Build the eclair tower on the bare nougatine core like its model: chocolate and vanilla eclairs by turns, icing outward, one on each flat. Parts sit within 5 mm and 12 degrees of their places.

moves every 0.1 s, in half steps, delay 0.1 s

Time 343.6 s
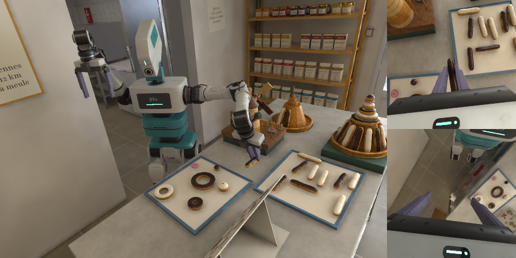C528 R380594525500600500597500476128e362558591 L550666479526593526571500430023e546607535

L406408482488504515500
L406408482486506516500e470450497
L406408482484508517500e467444501
L406406482483508520500e465442506
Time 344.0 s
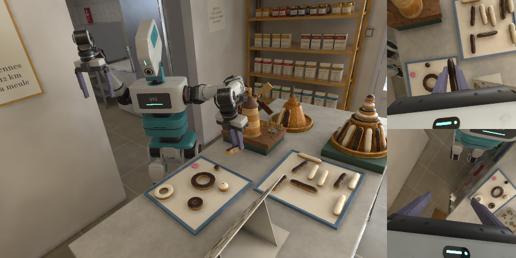C528 R380594525500600500597500476128e362558591 L530646475517597516568500427023e539596534

L406406478480508523500e466450508
L404406474476506528500
L402408471471504532500
L402410466470500538500
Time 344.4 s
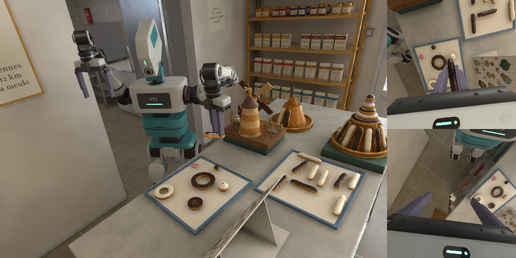C528 R380594525500600500597500476128e362558591 L509625470499600499564500423023e533587536

L402412460465496542500
L403416455463494543500
L410420454463492541500
L418428456463490539500
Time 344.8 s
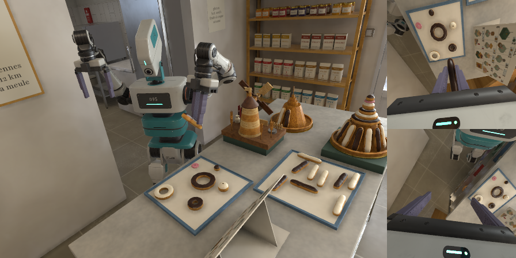C528 R380594525500600500597500476128e362558591 L487606462470592473567500425023e533585538

L435444463470492533500
L454460471477494525500
L477480485487496513500
L493494495
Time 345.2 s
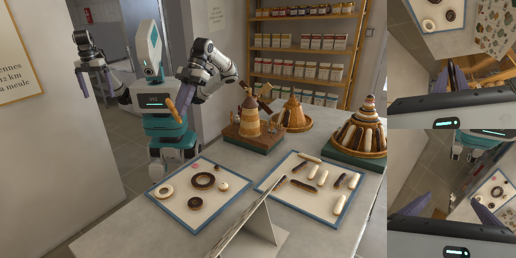C528 R380594525500600500597500476128e362558591 L474595455454576454571500429023e537586539

hold
hold
hold
hold
L500484500500502500500
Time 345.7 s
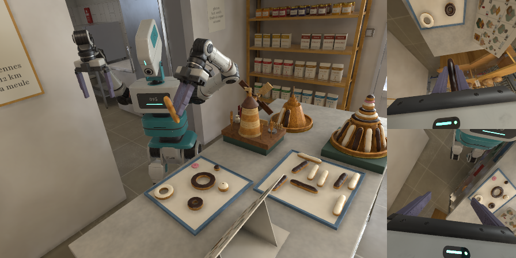C528 R380594525500600500597500476128e362558591 L474595454454575453571500430023e537587539

L500468500500504500500
L498450501500504500500
L498442501500504500500
L499448503
